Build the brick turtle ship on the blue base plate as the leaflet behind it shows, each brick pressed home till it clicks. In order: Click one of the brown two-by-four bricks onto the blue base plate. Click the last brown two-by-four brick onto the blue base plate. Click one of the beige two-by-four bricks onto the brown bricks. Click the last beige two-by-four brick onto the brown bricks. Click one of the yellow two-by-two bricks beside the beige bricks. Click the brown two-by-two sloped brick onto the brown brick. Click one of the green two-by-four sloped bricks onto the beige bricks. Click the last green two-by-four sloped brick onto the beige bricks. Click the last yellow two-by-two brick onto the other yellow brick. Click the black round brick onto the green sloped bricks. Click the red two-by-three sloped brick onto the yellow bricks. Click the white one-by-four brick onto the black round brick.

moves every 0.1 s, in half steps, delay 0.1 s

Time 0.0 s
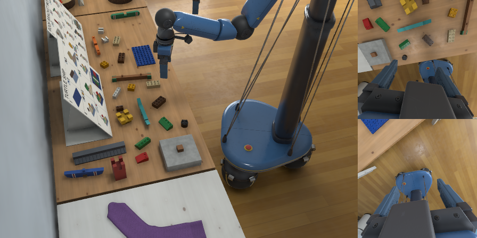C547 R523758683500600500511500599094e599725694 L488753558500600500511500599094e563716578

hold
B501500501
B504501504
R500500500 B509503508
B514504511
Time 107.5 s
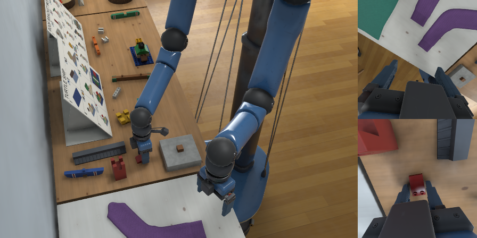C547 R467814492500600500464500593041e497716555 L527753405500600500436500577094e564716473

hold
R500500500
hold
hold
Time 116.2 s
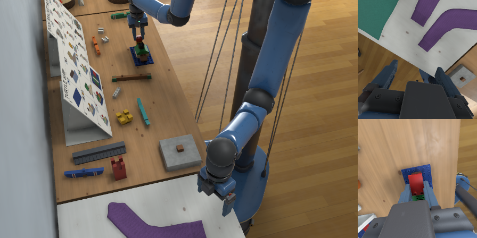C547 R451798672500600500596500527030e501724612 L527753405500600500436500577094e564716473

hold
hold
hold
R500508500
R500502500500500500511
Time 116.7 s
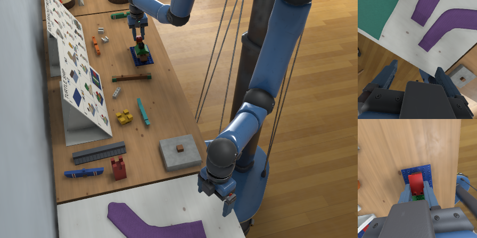C547 R451798672500600500596500527030e501724612 L528753405500600500436500577094e564716473

R500500500
hold
hold
hold
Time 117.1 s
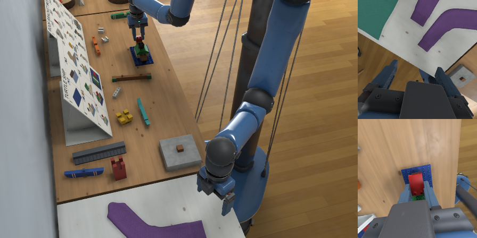C547 R451798672500600500596500527038e501724612 L527753406500600500436500577094e564716473

hold
hold
hold
R500484500
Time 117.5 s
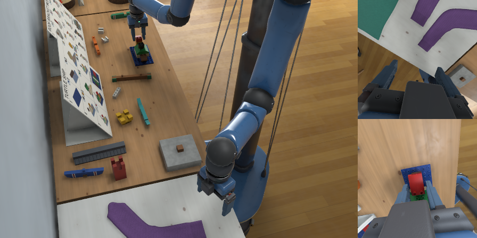C547 R451798672500600500596500527041e501724612 L527753405500600500436500577094e564716473

R500468498
R495460479500504500500
R488460454500508500485
R484474427500514500500
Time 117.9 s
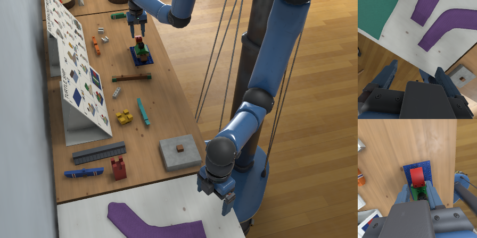C547 R450791669500600500597500525041e502725610 L527753406500600500436500577094e564716473

R478488408500518500500
R475500400500518500500
R473506398500520500500
R475510398498520500500
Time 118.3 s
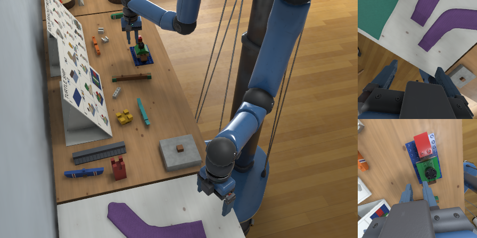C547 R445789648501600501599499512026e508726600 L527753405500600500436500577094e564716473

R475514400498518502500
R475518400498520502500
R475520398498520500500
R475520398500518500500
